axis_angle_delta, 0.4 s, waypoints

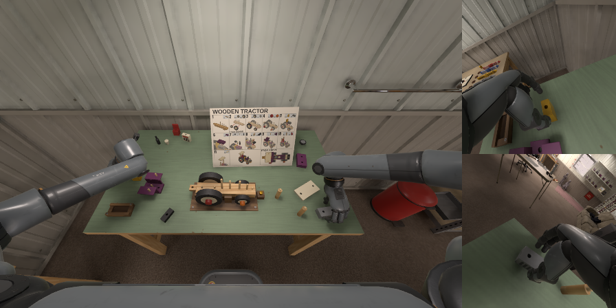R 384 -413 864, 0 -2 -100, -99 -16 0, 49, tips 17 14 124, 26 79 125, 6 80 125, -16 80 121. L 547 469 911, 23 1 -97, 14 -99 2, 34, tips 17 -12 123, 27 -81 125, 6 -44 75, -13 -40 67. Base. Head 0 50. Camera 127 0 1527, 64 0 -77, 0 -100 0

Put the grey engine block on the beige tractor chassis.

right position: 0.0 0.0 -1.9; rotation: -0.94 -0.32 0.14 0.1; gripper: 4.6; thumb: 0.0 0.3 0.0; index: 0.0 -0.1 0.0; middle: 0.0 -0.1 -0.1; ring: 0.0 -0.1 0.0
left position: 0.0 0.0 0.0; gripper: 3.4; thumb: 0.0 0.0 0.0; index: 0.0 0.0 0.0; middle: 0.0 0.0 0.0; ring: 0.0 0.0 0.0
base: 0.0 0.0 0.0
head: 0.0 0.1
